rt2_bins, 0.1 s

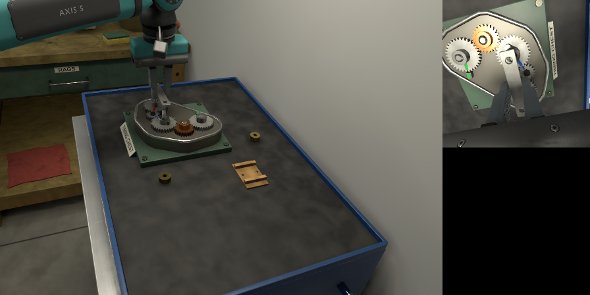R 619 118 1073, 1 0 -100, -97 25 -1, 17. Camera 271 -518 1467, 52 61 -60, 80 -60 8

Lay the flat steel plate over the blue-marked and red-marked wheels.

0 128 128 128 128 128 128 253
